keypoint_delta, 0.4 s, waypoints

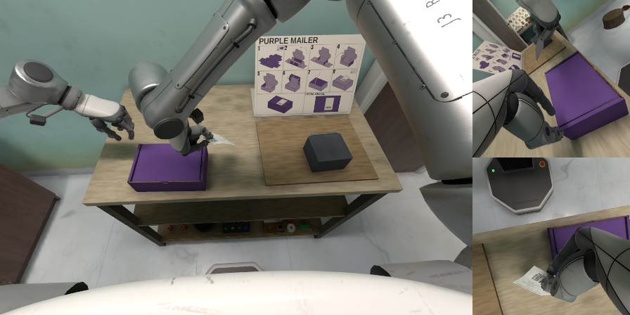R -81 466 371, 54 64 55, -45 77 -46, 0, tips 17 41 133, 19 53 134, 7 49 68, -11 46 60. L -351 504 412, 5 100 0, -99 5 -10, 11, tips 15 -31 135, 17 -70 135, 7 -47 80, -11 -44 71. Base. Head -3 56. Camera 1471, 0 83 55, 100 0 0

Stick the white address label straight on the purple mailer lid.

R456503455425497549432504537t499512496i502490496m500500500r500499501 L500500500496501500505500501t500500500i500500500m500500500r500500500 E500499
